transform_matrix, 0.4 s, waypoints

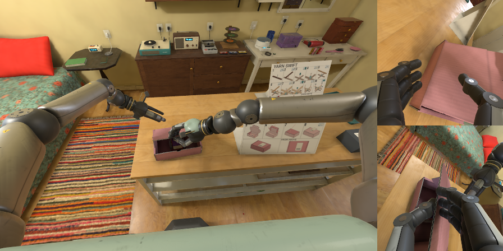R 480 22 1035, 27 73 -63, 72 27 63, 0, tips 0 -12 144, 23 2 146, 0 3 146, -23 3 146. L 653 102 966, -8 -81 -58, -76 -32 56, 67, tips 0 43 145, 23 -42 147, 0 -42 147, -23 -41 147. Base. Head -5 50. Camera 129 -6 1526, 63 -5 -77, -8 -100 0
right matrix: -0.632 0.725 0.275 0.480 0.629 0.273 0.728 0.022 0.452 0.633 -0.628 1.035; gripper: 0.000; thumb: 0.000 -0.012 0.144; index: 0.023 0.002 0.146; middle: 0.000 0.003 0.146; ring: -0.023 0.003 0.146
left matrix: 0.640 -0.765 -0.076 0.653 -0.483 -0.323 -0.814 0.102 0.598 0.558 -0.576 0.966; gripper: 0.067; thumb: 0.000 0.043 0.145; index: 0.023 -0.042 0.147; middle: 0.000 -0.042 0.147; ring: -0.023 -0.041 0.147
base: 0.000 0.000 0.000
head: -0.081 0.881

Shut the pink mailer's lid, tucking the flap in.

right matrix: -0.632 0.726 0.271 0.480 0.630 0.278 0.725 0.022 0.451 0.629 -0.633 1.034; thumb: 0.000 0.014 0.128; index: 0.023 -0.013 0.138; middle: 0.000 -0.011 0.139; ring: -0.023 -0.010 0.139
left matrix: 0.636 -0.769 -0.073 0.650 -0.485 -0.323 -0.813 0.046 0.601 0.552 -0.578 0.944; gripper: 0.068; ring: -0.023 -0.042 0.147
base: 0.000 0.000 0.001
